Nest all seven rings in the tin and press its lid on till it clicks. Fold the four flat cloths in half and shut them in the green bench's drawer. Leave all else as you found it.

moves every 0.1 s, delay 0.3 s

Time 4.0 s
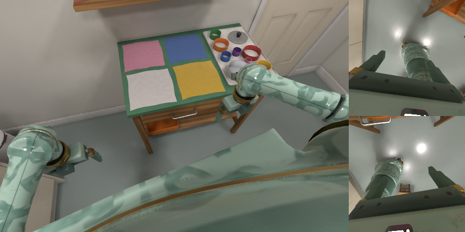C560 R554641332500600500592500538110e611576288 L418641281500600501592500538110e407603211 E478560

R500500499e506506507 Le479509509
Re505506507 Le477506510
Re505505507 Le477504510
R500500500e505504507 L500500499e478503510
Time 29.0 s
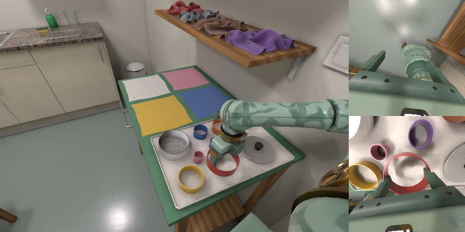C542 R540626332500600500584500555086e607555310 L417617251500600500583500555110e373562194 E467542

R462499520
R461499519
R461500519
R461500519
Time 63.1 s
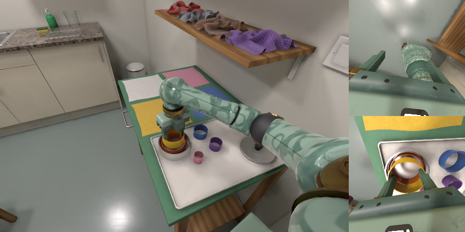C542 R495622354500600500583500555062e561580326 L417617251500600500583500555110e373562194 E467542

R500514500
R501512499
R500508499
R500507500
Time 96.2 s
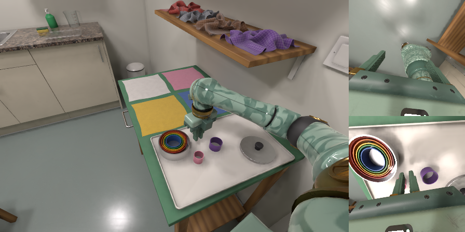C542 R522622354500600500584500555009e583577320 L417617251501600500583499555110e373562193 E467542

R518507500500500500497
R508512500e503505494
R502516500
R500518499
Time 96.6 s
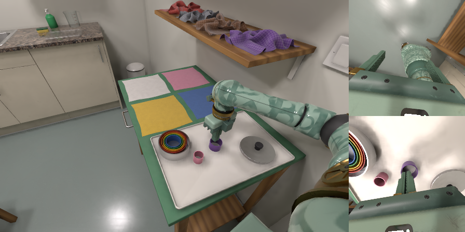C542 R538624354500600500584500555000e597569313 L417617251500600500583500555110e373562194 E467542

R500516499
R500510499
hold
hold
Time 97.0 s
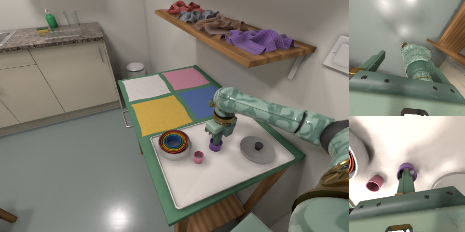C542 R539631354500600500584500555000e598572311 L417617251500600500583500555110e373562193 E467542

R500499500500500500510
R501500500500500500509
R501500499500500500511
hold
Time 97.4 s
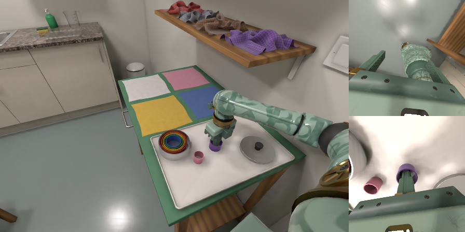C542 R539632354500600500584500555000e598574311 L417617251500600500583500555110e373562194 E467542

R500500499
hold
R500500500500500500511
hold
hold
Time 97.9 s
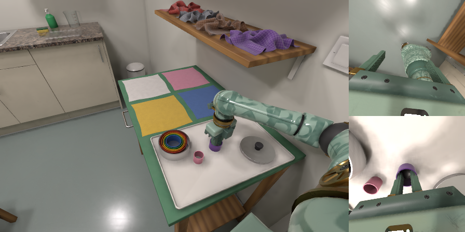C542 R539632354500600500584500555019e598574311 L417617251500600500583500555110e373562194 E467542

hold
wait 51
R500494499
R500488498
R499481499
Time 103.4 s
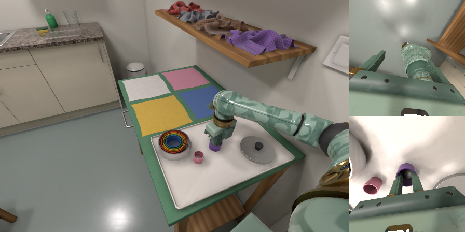C542 R539633354500600500584500555023e598574311 L417617251500600500583500555110e373562194 E467542

R497477500
R491478500
R482483500
R467487500
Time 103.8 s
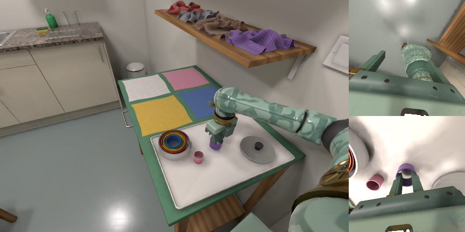C542 R539628354500600500584500555023e599571312 L417617251500600500583500555110e373562194 E467542

R456490501
R455495501e460517517
R460499500
R462500500500500500500
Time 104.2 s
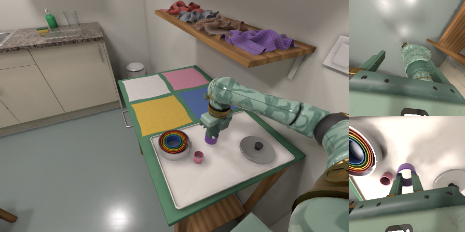C542 R531620354500600500584500555023e593571316 L417617251500600500583500555110e373562194 E467542

R462500500
R462501500
R464501500
R473503500
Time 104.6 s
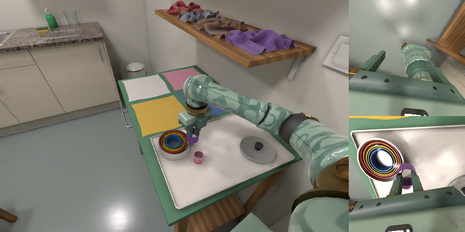C542 R512619354500600500584500555023e577577323 L417617251500600500583500555110e373562194 E467542

R483504500e483507500
R492503500e491506498
hold
hold
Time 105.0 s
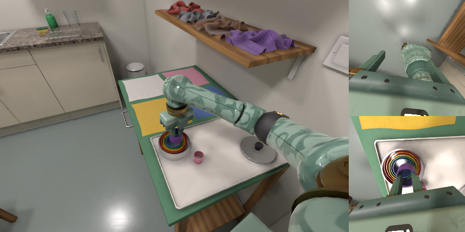C542 R498620354501600500584499555023e564579326 L417617251500600500583500555110e373562194 E467542

hold
hold
hold
hold
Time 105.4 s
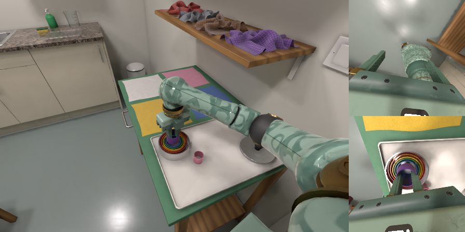C542 R495621354500600500584500555023e561580326 L417617251500600500583500555110e373562194 E467542

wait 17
R500500500
R500503500
R500507500
R501510500
R501512499
R500512500
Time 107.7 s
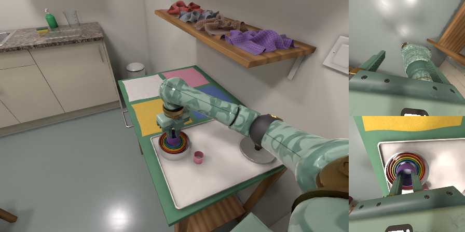C542 R495622354500600500584500555023e561581325 L417617251500600500583500555110e373562194 E467542

R500512500
R500510500
R500508499
R500506499
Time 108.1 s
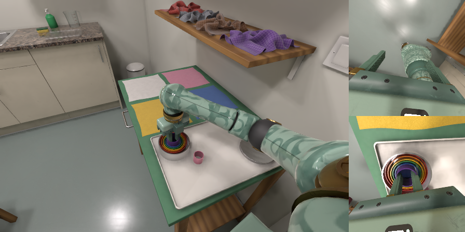C542 R495627354500600500584500555023e561583324 L417617251500600500583500555110e373562194 E467542

R501505500
R500503500
hold
hold
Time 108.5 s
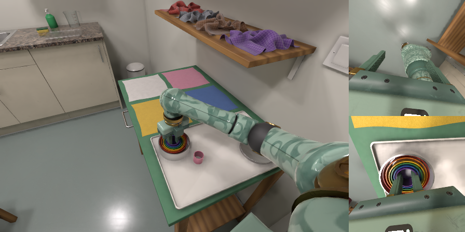C542 R496631354500600500584500555023e561585322 L417617251500600500583500555110e373562194 E467542

hold
R501500500500500500497
hold
hold
R500499499500500500497
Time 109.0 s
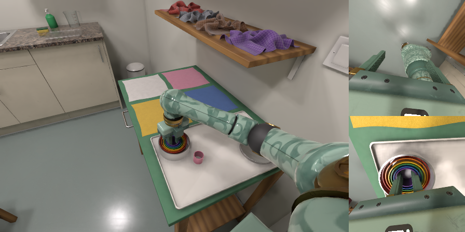C542 R495631354500600500584500555023e560586322 L417617251500600500583500555110e373562194 E467542

hold
R500499500500500500497
hold
R500500500500500500497
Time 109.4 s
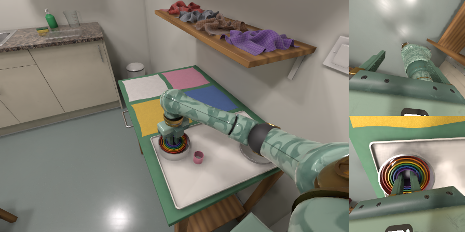C542 R496631354500600500584500555017e561586322 L417617251500600500583500555110e373562194 E467542

hold
R500495499500500500497
R500487499
R501479499500500500497
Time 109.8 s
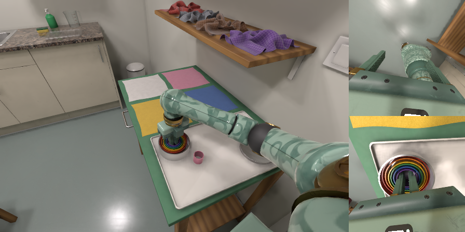C542 R496631354500600500584500555011e560586322 L417617251500600500583500555110e373562194 E467542

R503476499e503490507
R512480493
R524489483
R532498478
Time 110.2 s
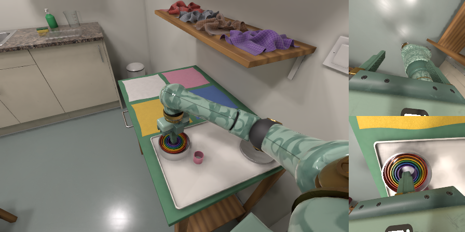C542 R496625354500600500584500555000e561583324 L417617251500600500583500555110e373562194 E467542

R533503478
R532505479e535498486
R530506479
R526507482
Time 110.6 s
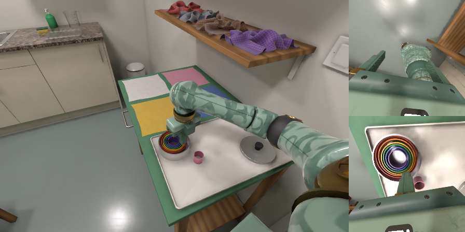C542 R506621347500600501584500555000e572579323 L417617251500600500583500555110e373562194 E467542

R518507488
R510505494
hold
hold
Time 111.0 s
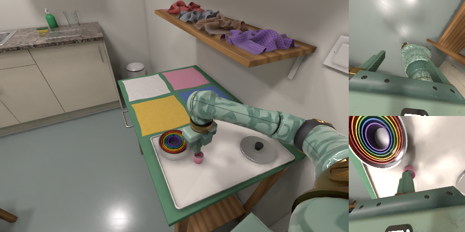C542 R518624340500600500584500555000e586577317 L417617251500600500583500555110e373562194 E467542

R500500499
R502501497
R504503496
R503505498
R502507499
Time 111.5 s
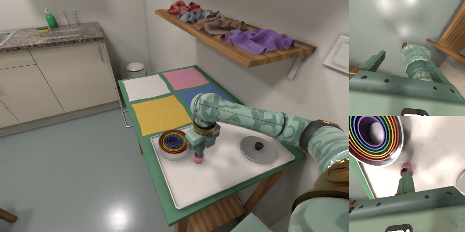C542 R520625339500600500584500555000e589577316 L417617251500600500583500555110e373562193 E467542

R501509500
R500510500
R500515500
R500518500499500500509
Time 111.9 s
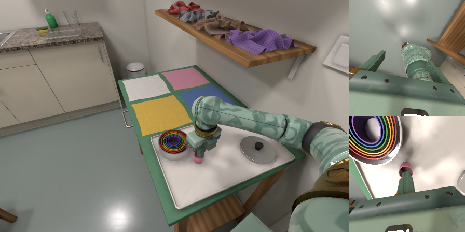C542 R521627338500600500584500555000e590577315 L417617251500600500583500555110e373562194 E467542

R500518499
hold
R502503498
R502502499500500500510
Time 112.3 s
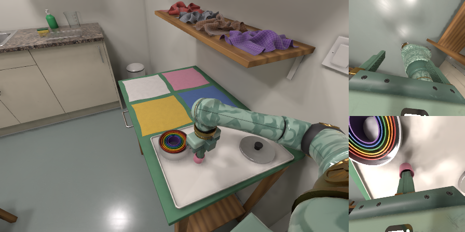C542 R521630338501600500584499555003e589579315 L417617251500600500583499555110e373562194 E467542

R502502499500500500500
hold
hold
hold
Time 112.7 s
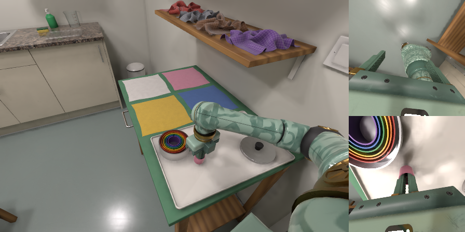C542 R521632338500600500584500555009e589580314 L417617251500600500583500555110e373562194 E467542

hold
hold
hold
hold
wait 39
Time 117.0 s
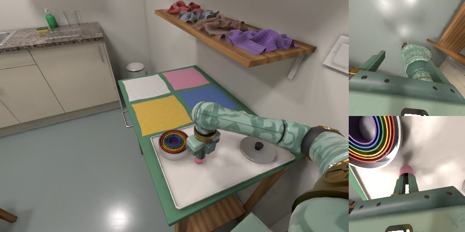C542 R521632338500600500584500555009e590580313 L417617251500600500583500555110e373562194 E467542

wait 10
R500496500
R500489500e500497502
R500477500e501491505
R499471500
R496474503
R490481507
R481490513
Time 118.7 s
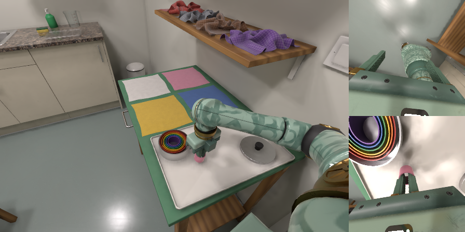C542 R521627338500600500584500554009e590578314 L417617251500600500583500555110e373562193 E467542

R473497518
R469500520
R469500520e464510511
R469500520e463509509
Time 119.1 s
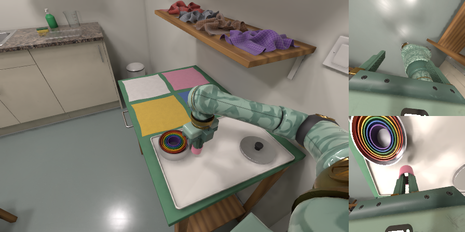C542 R516619341500600500584500555009e585575320 L417617251500600500583500555110e373562194 E467542

R470501519e465506507
R477503515e473505504
R486505510
R494504505
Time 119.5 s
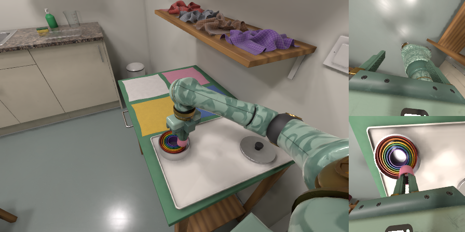C542 R503619349500600499584500555009e570579325 L417617251500600500583500555110e373562194 E467542

R498501501
hold
hold
hold
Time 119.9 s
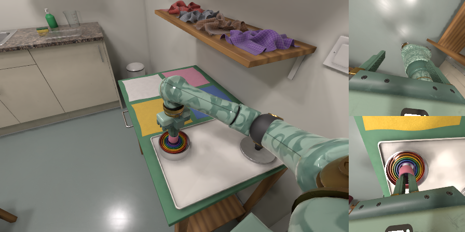C542 R496620354500600500584500555010e561580326 L417617251500600500583500555110e373562193 E467542

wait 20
R501503500
R502505500
R501507500
R501508500
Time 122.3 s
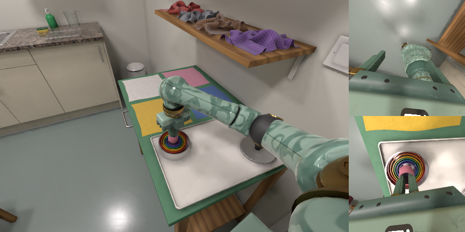C542 R496620354500600500584500555010e561580326 L417617251500600500583500555110e373562194 E467542

R500509499
R500508499
R500508500
R500508500
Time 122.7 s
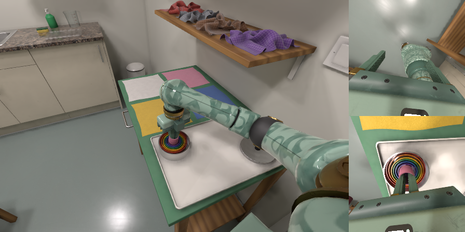C542 R496623354500600500584500555010e561582324 L417617251500600500583500555110e373562194 E467542

R501508500
R501507500
R500507499
R500506499
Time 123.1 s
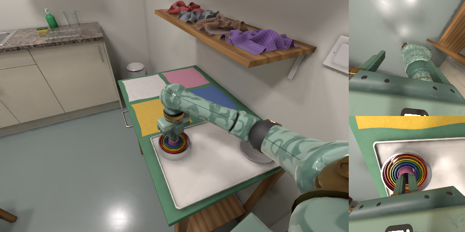C542 R496627354500600500584500555010e561584323 L417617251500600500583500555110e373562194 E467542

R500503500
hold
hold
hold
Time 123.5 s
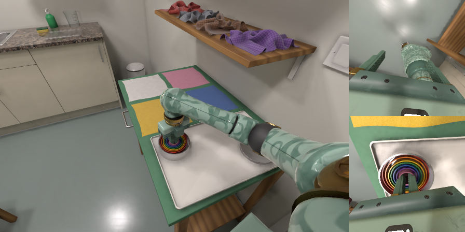C542 R496630354500600500584500555010e561585322 L417617251500600500583500555110e373562194 E467542

R500500500500500500497
hold
R500500499500500500506
hold
hold
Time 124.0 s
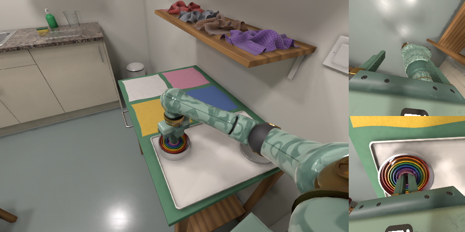C542 R496631354500600500584500555003e561586322 L417617251500600500583500555110e373562194 E467542

hold
R500499500500500500497
hold
hold
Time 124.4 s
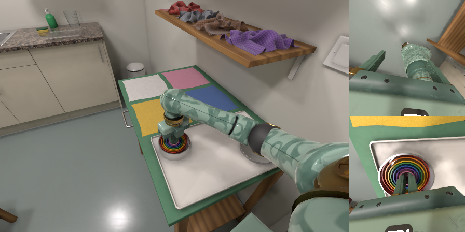C542 R496631354500600500584500555008e561586322 L417617251500600500583500555110e373562194 E467542

hold
R501499500
R501494500
R500487500
R500481500e500493504
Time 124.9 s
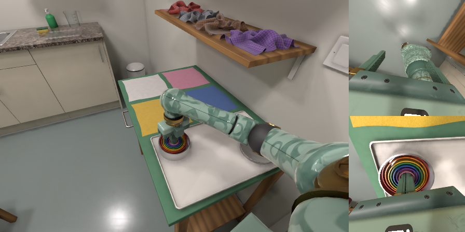C542 R496631354500600500584500555000e561586322 L417617251500600500583500555110e373562194 E467542

R502480499
R506484499
R515490499500500500509
R531496498
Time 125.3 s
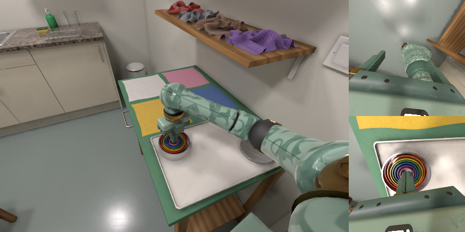C542 R496625354500600500584500555000e561584323 L417617251500600500583500555110e373562194 E467542

R546499498500500500507
R552500497e547493486
R552501497500500500508e546491483
R552501498e545486482
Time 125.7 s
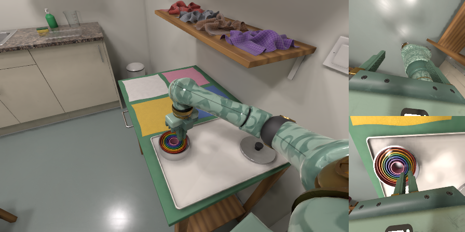C542 R506621354500600500584500555015e569580324 L417617251501600500583499555110e373562193 E467542

R551500498500500500508e543480481
R552501497e542475480
R552501497499500500508e539469480
R552501498
